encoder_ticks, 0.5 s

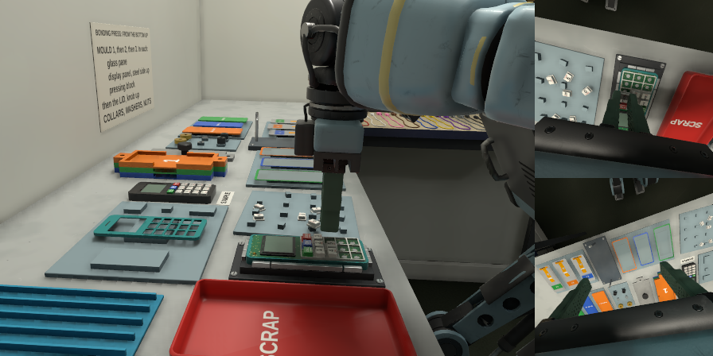R joints 157 34 -89 102 -54 104 -107, 409 -139 321, 0 0 -100, 0 100 0, 110. L joints 105 71 -73 129 89 -96 60, 392 315 54, 0 0 -100, -4 100 0, 13. Torso joints 376. Base. Camera 399 785 250, 14 -94 -31, -99 -15 2
3835,2435,1039,3209,1436,3234,832,110,3246,2856,1217,3521,3058,959,2733,13,376,0,0,2048

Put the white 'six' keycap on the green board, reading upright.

3835,2434,1039,3209,1436,3234,832,110,3227,2861,1210,3520,3040,976,2757,10,376,0,0,2048
